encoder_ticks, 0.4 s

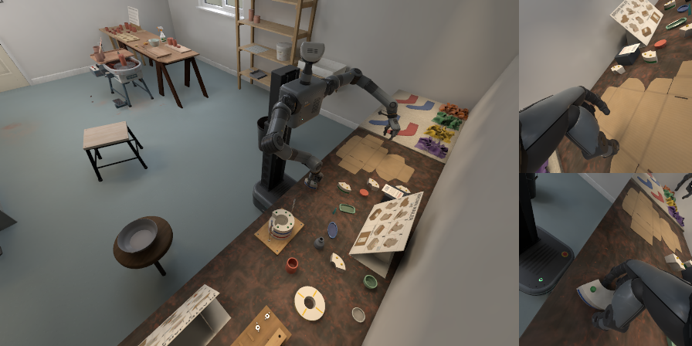R joints 55 73 -103 129 49 -34 -4, 359 -159 769, 1 -26 -97, 9 96 -26, 32, tips 16 14 123, 26 79 125, 6 44 74, -13 40 66. L joints 13 94 -32 86 127 -39 -47, 517 539 907, 3 -4 -100, -90 44 -5, 31, tips 16 -14 123, 26 -78 125, 6 -44 75, -13 -40 66. Torso joints 681. Base. Camera 788 -1113 1859, -48 50 -72, 69 72 4
2678,2875,880,3511,2608,1666,2004,32,16,14,123,26,79,125,6,44,74,-13,40,66,2192,3115,1685,3026,3488,1602,1509,31,16,-14,123,26,-78,125,6,-44,75,-13,-40,66,681,0,0,2048

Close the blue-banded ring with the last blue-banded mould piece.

2679,2875,879,3511,2607,1667,2006,18,16,24,123,25,69,125,6,44,74,-13,40,66,2192,3114,1685,3025,3487,1601,1509,31,16,-13,123,26,-79,125,6,-44,74,-13,-40,66,682,0,0,2048
